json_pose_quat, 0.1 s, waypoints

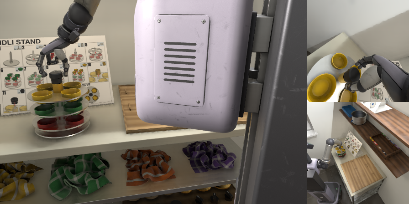R 509 -244 187, 1 -1 -100, 95 32 0, 53, tips 13 6 104, 20 72 105, 5 72 105, -9 34 55. Base. Camera -21 400 384, 28 -89 -35, -95 -30 0
{"arm": {"position": [0.509, -0.244, 0.187], "rotation": [0.005, 0.584, 0.812, -0.001], "gripper": 0.053, "thumb": [0.013, 0.006, 0.104], "index": [0.020, 0.072, 0.105], "middle": [0.005, 0.072, 0.105], "ring": [-0.009, 0.034, 0.055]}, "base": [0.000, 0.000, 0.000]}

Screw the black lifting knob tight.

{"arm": {"position": [0.508, -0.245, 0.186], "rotation": [0.000, 0.189, 0.982, -0.001], "index": [0.020, 0.071, 0.105], "middle": [0.005, 0.071, 0.105]}}
